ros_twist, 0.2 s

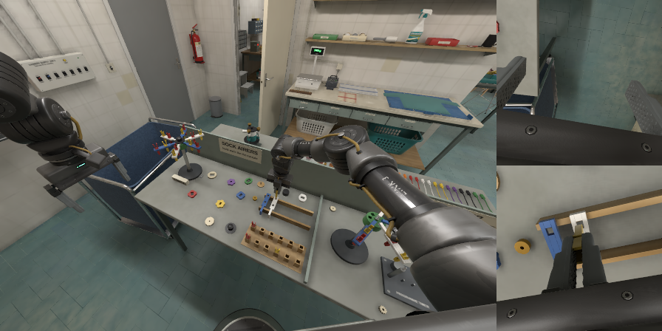R 634 -206 962, 0 0 -100, -52 -85 0, 8. L 449 353 1270, 0 0 -100, -81 59 0, 110. Base. Camera 133 -9 1627, 72 -7 -69, -10 -99 0

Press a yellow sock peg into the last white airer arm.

right_twist: {linear: {x: -0.001, y: -0.001, z: -0.008}, angular: {x: 0.00, y: 0.01, z: 0.01}}
right_gripper: {position: 0.000}
left_twist: {linear: {x: 0.000, y: 0.000, z: 0.000}, angular: {x: 0.00, y: 0.00, z: 0.00}}
left_gripper: {position: 0.110}
cmd_vel: {linear: {x: 0.000, y: 0.000}, angular: {z: 0.00}}
